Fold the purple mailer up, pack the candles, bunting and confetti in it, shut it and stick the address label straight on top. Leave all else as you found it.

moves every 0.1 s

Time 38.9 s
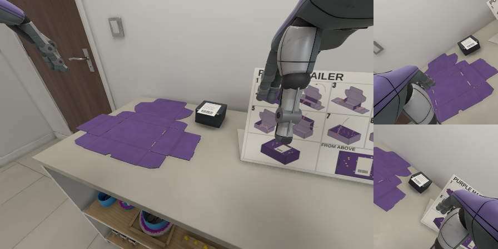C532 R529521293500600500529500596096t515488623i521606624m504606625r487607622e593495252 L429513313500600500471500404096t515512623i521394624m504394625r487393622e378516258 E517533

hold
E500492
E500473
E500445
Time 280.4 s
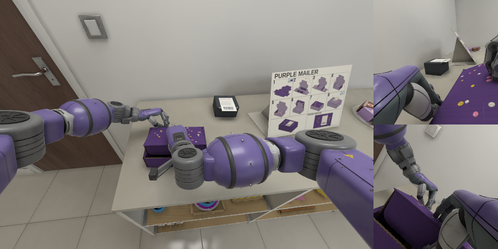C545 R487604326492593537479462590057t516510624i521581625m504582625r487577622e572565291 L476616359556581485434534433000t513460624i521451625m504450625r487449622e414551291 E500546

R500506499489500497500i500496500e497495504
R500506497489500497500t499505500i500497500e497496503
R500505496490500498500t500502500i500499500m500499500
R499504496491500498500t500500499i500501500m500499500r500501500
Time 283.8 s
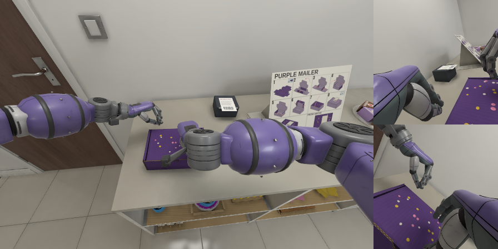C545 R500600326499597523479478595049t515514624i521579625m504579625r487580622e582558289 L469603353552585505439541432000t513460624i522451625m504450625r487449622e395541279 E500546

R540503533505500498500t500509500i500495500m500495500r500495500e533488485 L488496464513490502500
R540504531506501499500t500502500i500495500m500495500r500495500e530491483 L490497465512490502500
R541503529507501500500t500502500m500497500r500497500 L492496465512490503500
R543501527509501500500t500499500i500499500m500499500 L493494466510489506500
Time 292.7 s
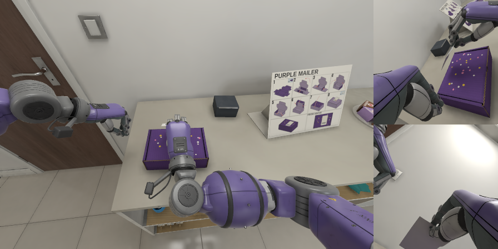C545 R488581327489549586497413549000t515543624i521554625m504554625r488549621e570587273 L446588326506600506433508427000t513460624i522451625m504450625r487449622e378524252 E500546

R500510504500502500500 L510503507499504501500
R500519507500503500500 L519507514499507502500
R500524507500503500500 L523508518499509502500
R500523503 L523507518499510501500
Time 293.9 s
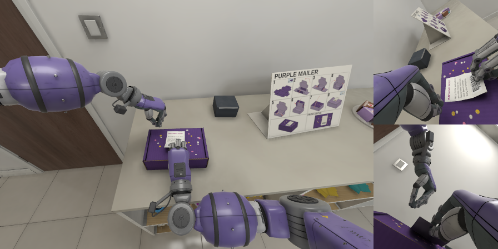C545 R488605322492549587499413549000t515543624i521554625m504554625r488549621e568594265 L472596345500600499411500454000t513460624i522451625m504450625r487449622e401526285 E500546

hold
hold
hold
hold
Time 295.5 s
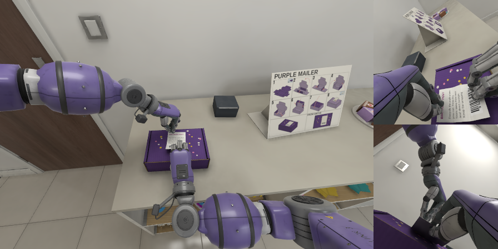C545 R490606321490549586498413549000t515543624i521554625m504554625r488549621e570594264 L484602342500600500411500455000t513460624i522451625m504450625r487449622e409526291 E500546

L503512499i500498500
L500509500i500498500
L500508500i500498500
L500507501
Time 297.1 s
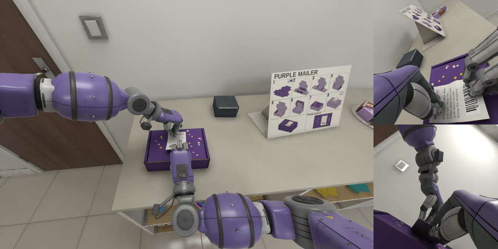C545 R490606322490549587498413549000t515542624i521554625m504554625r488549621e571594265 L486609342500600500411500454000t513458624i522452625m505450625r487449622e411529292 E500546

Rt500499500i500502500r500502500
Rt500498500i500502500m500502500r500503500 Lt503487496
Rt500498500i500503500m500503500r500504500 Lt502492498i499501499m500501500
Rt500492500i500506500m500506500r500508500 Lt502493498
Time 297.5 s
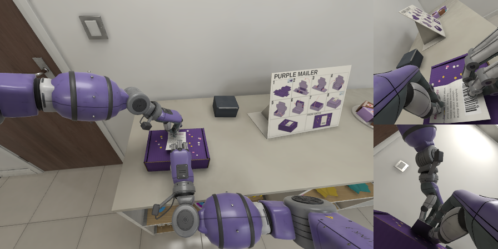C545 R490606321490549587498413549001t515540625i521556625m504556625r488552620e570594265 L486609342500600500411500454000t513458624i522452625m505450625r487449622e411529293 E500546

Rt500487499i500508500m500508500r500509500
Rt500487499m500506500r500510501 Lt502493498i500501499
Rt500490499i500503501
R500500499t499494499 Lt502493498
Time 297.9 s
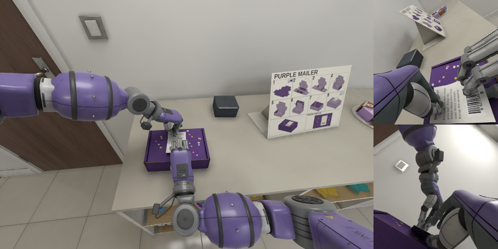C545 R490606322490549587498413549022t515527624i521564625m504564625r488563621e570594265 L486609342500600500411500454000t513459625i521452625m504450625r487449622e411529292 E500546

R500499496t499497499r499502500
R501498492t499499500
R501497487t499500500
R501496484t499502500
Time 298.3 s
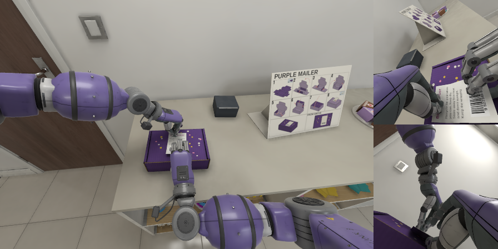C545 R490605319490549587498413549024t516525624i521563626m504564625r487565621e571594264 L487609342501600500411501454000t514458624i522451625m504450625r487449622e411529292 E500546

R501495481 Li499502499
R502494480t499503500e504503495
R510487484t498503500e512498498 Le502500501
R521480491t498503500e522492499 L498507499i499500500
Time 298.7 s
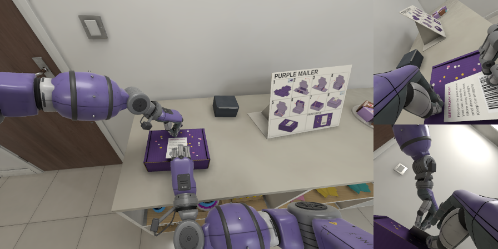C545 R492601312490549587498413549021t515528624i521563626m504564625r487565621e573595262 L487608342501600500411501454000t513457624i521451625m504449625r487449622e411528293 E500546

R534479502e534483499 L498496498499498501500t502500499i500496500m500497500r500496500
R542480511t500502500e543476499 L498484496499496501500t502510501i500488501m500491501r500492500
R546483517e545471497 L501481494500491500500t502517500i500483500m500487500r500483500e495484496
R547487519t501501500e544468495 L503489490500485500500i500484500m500487500e495490496
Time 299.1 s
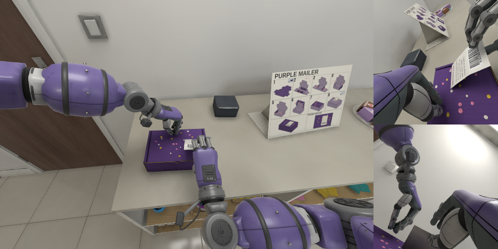C545 R509592315490549586498413549019t514530624i521563626m504564625r487565621e591585260 L486604340500600499415500448008t515465625i521442626m504442626r487441622e410523291 E500546

R547488520e542465492 L503496489500483500500i500489499m500489500
R548488521e540463488 L503499489500482500500r500496500
R546489521e535463486 L504500490500482500500
R544489520e530464485 L504500490500482500500t500501500
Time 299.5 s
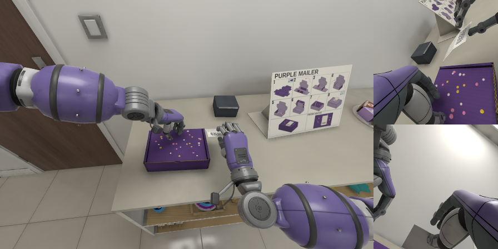C545 R528588323490549586498413549018t515531624i521563626m504564625r487565621e608568256 L487602336500600499429499430028t515474624i521432625m504431626r487431622e408523290 E500546

R526493511t501500500 L503500490500482500500
R508498504 L503501489500482500500
L503501490500483500500
Rt500499501 L504502490500483500500
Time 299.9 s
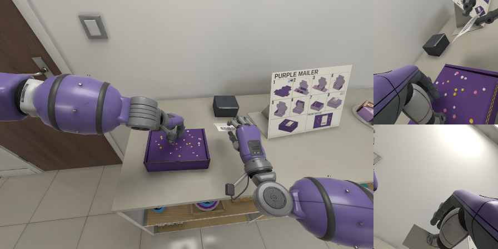C545 R537585328490549586498413549018t515531624i521563626m504564625r487565621e613563253 L489602331500600500453500411029t515475624i521431625m504431626r487431622e409527291 E500546

L504509491500484499500
L503516492500487499500e510512506
L501521495500493500500
L500521498
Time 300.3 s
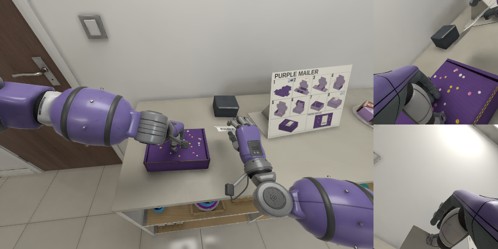C545 R537585327490549586498413549019t515529625i521563626m504564625r487565621e612563253 L490608328500600500471500404029t515475624i521431625m504431626r487431622e413532293 E500546

Rt500500499 L500513500
R500501500 L499511498
Li501498501
Li501497501m500498501
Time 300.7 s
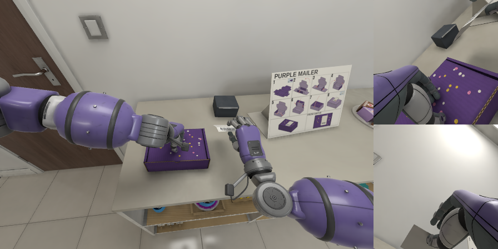C545 R537585328490549587498413549019t515530624i521563626m504564625r487565621e613563254 L490609329501600501471502404027t515475624i521433625m504433625r487431622e413534294 E500546

Lm499497501
Lt500500501
Li501496502
Lm500496502
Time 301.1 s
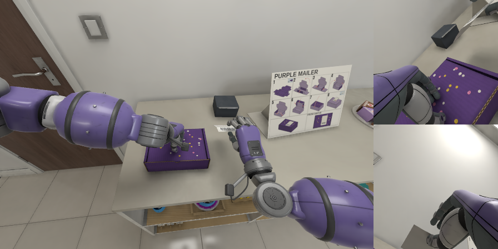C545 R537585327490549587498413549019t515529624i521563626m504564625r487565621e613563254 L490609328501600501471501404027t515475624i521433625m504432625r487431622e413534294 E500546

Li501496502
R499500501 L499509499t500497500i500500501m500501501r500503500
R491501500 L499498499t500494499i500504500m500504500r500506500
R482501500500499500500 L498486500498502501500t500494500i500505500m500505500
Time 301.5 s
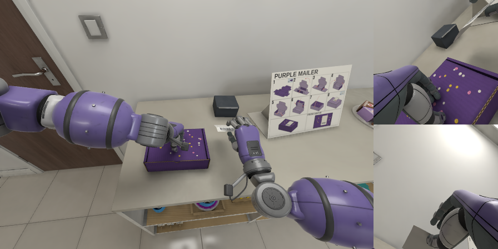C545 R535585327490549586498413549019t515529624i521563626m504564625r487565621e611564254 L490608328501600500471500404025t515473625i521433626m504432626r487433622e412533293 E500546

R474500498500498500500 L494478505499508501500t500495500i500507500m500506500r500506500
R469501496500498500500t500501500 L489480508500515501500t500496500i500506500m500505500r500506500e485479490
R466501496500498500500 L486487511500517500500t500495500i500506500m500505500r500506500e483482488
R466501497500498500500 L485493512500517500500t500495500i500507500m500506500r500506500e486487489
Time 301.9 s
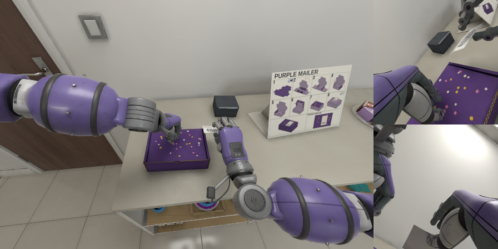C545 R522585326487549586497413549019t515530624i521563626m504564625r487565621e603572260 L486601331500600500454500411011t515467624i521441626m504439625r487441622e407526289 E500546

R467502497500498500500 L486496512499517500500t500496500i500506500m500505500r500506500e489488491
R467502496500498500500 L487496511499518500500t500495500i500507500m500505500r500506500e491488492
R466501496500498500500t499500501 L486496511500518500500t500495500m500506500r500505500e493488493
R467501497500498500500 L486496511500517500500t500495500m500505500e495492495
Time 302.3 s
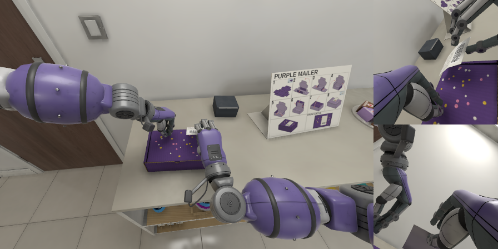C545 R507586325485549586496413549019t515530624i521563626m504564625r487565621e592580266 L480599336500600499432499426000t515461625i521449626m504446626r487448622e403521286 E500546

R467504497e472514512 L486497512500517500500t500497499i500502499m500502499e494501495
R469506497500499500500e471512510 L486496512500517500500t500491497i499505498m500502499
R472507498t500499500e475511506 L486496511500517500500t501486495i499508497m501503498
R478509498499499500500t500499499e479510503 L487497510500517500500t500495499i500504499m500501500
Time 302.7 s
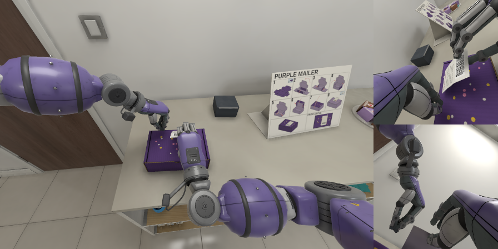C545 R495588323484549586495413549019t514530625i521563626m504564625r487565621e579586270 L475597341500600500418499443000t515458624i521449626m504449625r487449622e401522284 E500546

R488505499 L493498505500511500500t501497499i500504499
hold
L500500500i499503499
Rt501500500 L500500500i499503499
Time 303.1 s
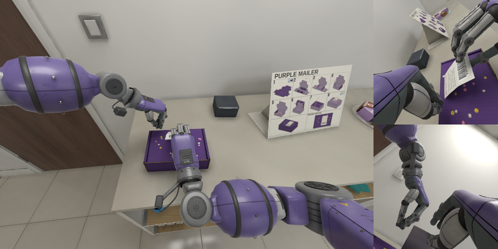C545 R490590323483549585494413549020t514529624i521563626m504564625r487565621e576587270 L472596343500600500411500454000t514459624i521449626m504449625r487449622e400525284 E500546

hold
hold
hold
Rt500501500
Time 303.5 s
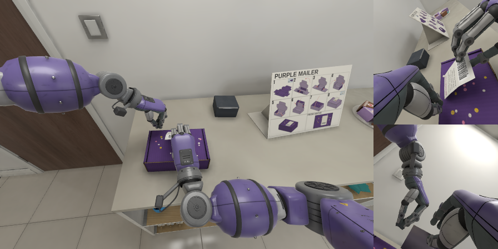C545 R490590323483550585494413549020t515529624i521563626m504564625r487565621e576587270 L472596343500600500411500454000t514459624i521449626m504449625r487449622e400525284 E500546

hold
hold
hold
hold
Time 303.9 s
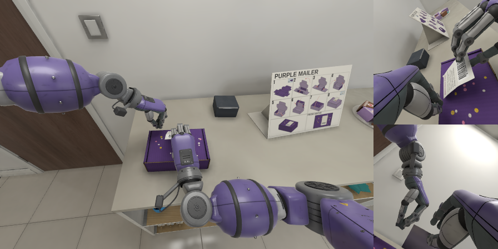C545 R490590323483550585494413549019t515530624i521563626m504564625r487565621e576587270 L472596343500600500411500454000t514459624i521449626m504449625r487449622e400525284 E500546

Li500502499
R500503500
R500510499500499500500
R501516497
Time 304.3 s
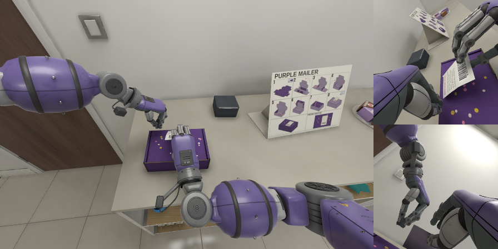C545 R490591323483549585494413549019t515530624i521563626m504564625r487565621e577588270 L472596343500600500411500454000t514459624i521451625m504449625r487449622e400525284 E500546

R501517494500499500500 Lt501496499
R500516492
R501517493e500503496
R501517494t499499501 Lt501496498i501500500
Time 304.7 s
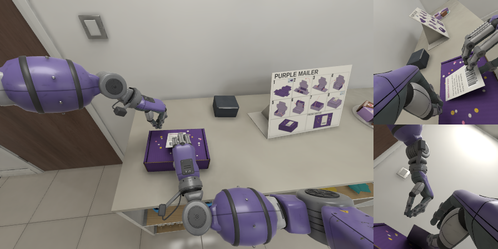C545 R491598320482549585494413549019t515530624i521563626m504564625r487565621e577590267 L472596343500600500411500454000t514460625i521451625m504449625r487449622e400525284 E500546

R500516496 Li501499500
R500515497
R500508499
hold
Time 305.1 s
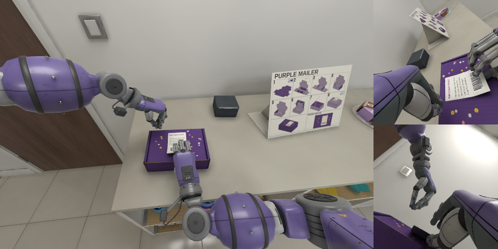C545 R491605319482549585494413549020t515529625i521563626m504564625r487565621e576591265 L472596343500600500411500454000t514460624i522451625m504449625r487449622e400525284 E500546

Rt500501499
hold
Li500499500
R500501500
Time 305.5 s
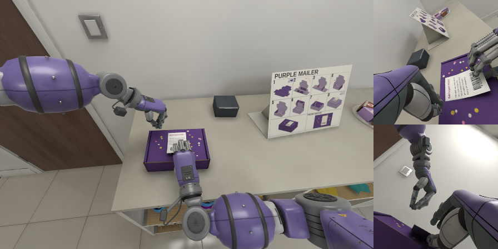C545 R491605319482549585494413549019t515530624i521563626m504564625r487565621e576591265 L472596343500600500411500454000t514460624i522451625m504449625r487449622e400525284 E500546

hold
Lt500496499
Rt501500500 Li500498501
L506502498500494500500t500499499i501493502m500498500r500497500
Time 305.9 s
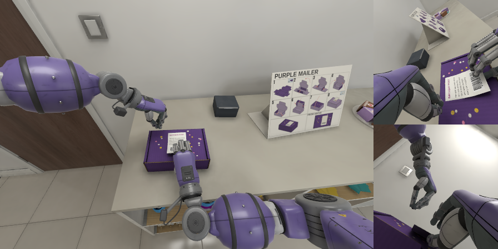C545 R491605319482549585494413549019t515530624i521563626m504564625r487565621e576591265 L472596343500600500411500454000t514460624i522451625m504449625r487449622e400525284 E500546

L514504496501486499500t500508500i501488502m500490501r500492500
L520505493501483499500t500516500i502482500m500484500r500488500
L521505492501482499500t501516501i500482500m500484501r500485500e510493507
L521505493501481499500i499491498m500490500r500488500e508506507
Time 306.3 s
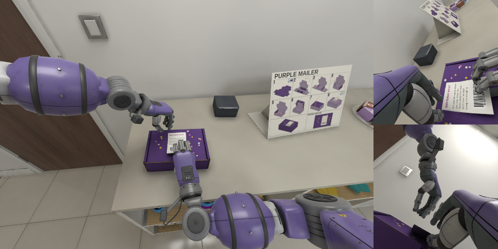C545 R491605319482549585494413549019t515530624i521563626m504564625r487565621e576591265 L479598340501600501424501435021t514472624i523436627m504435625r487438622e404520287 E500546

Rt500499500 L520505494501481499500i499494499
L519508495501482499500
L516514496501485499500i500498500
L510514497501490499500
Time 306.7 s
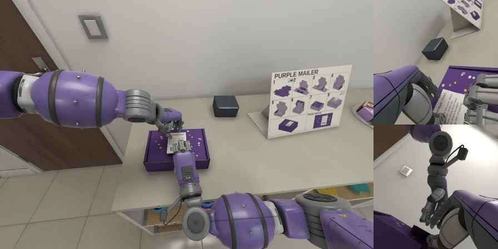C545 R491605319482549585494413549020t515529624i521563626m504564625r487565621e576591265 L487602338501600502442502419030t515476624i522430626m504431625r487430622e408527290 E500546

L503512499t500499500i499501500
L500510500
Rt500501500 L500509500
L500508500
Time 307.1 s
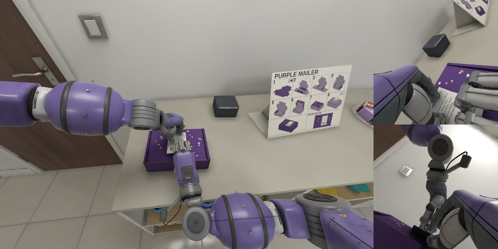C545 R491605319482549585494413549020t515529624i521563626m504564625r487565621e576591265 L489607338502600503447503415029t515476624i521431626m504431625r487430622e409531291 E500546

L500506500
L500506500
L500508500
L499510500t501499500
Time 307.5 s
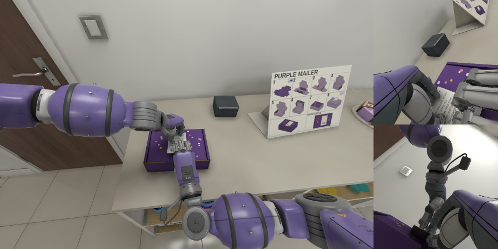C545 R491605319482549585494413549020t515529624i521563626m504564625r487565621e576591265 L489608338502600503447503415030t514476624i521431626m504431625r487430622e409532291 E500546

L499513500
Lt501498501
Lt502497501
R500500499
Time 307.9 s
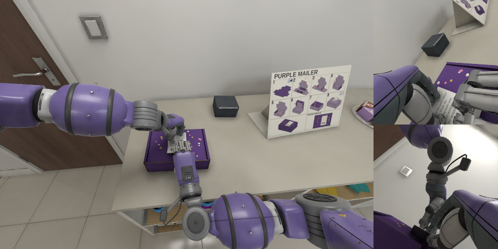C545 R491605319482549585494413549019t515530624i521563626m504564625r487565621e576591265 L489608338502600502447503415030t514477624i521431626m504431625r487430622e410532292 E500546

R500500497 L498514500t503497501
R501500495
R501499493 Lt503496500
R501498490 L498514500
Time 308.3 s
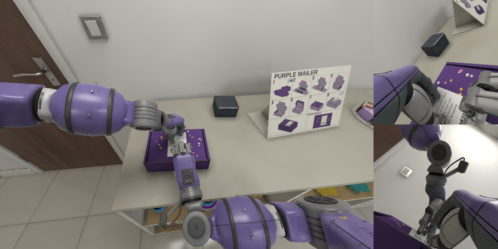C545 R491605316482549585494413549019t515530624i521563626m504564625r487565621e577592264 L489608338501600502447502415030t514476625i521431626m504431625r487430622e410532292 E500546

R501498488 Lt504496500
R501499491e500501499
Li500500499e500507500
Lt504496500
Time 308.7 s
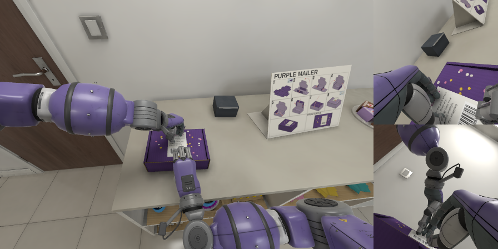C545 R491604312482549585494413549019t515530624i521563626m504564625r487565621e577592263 L489608338501600502447502415030t514476624i521431626m504431625r487430622e410531292 E500546

Lt504496500
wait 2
R500501502 Lt504495500
R500501503
Lt505495500
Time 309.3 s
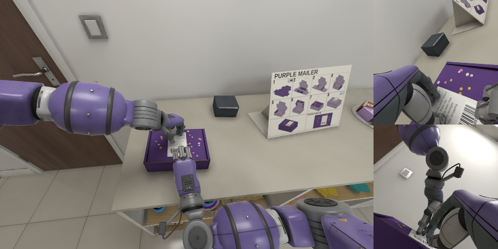C545 R491604312482549585494413549019t515530624i521563626m504564625r487565621e577592263 L489608338501600502447502415029t514476624i521431625m504431625r487430622e410531292 E500546

R500501502
hold
hold
R511490499 L499501499
R522481498 L499489497
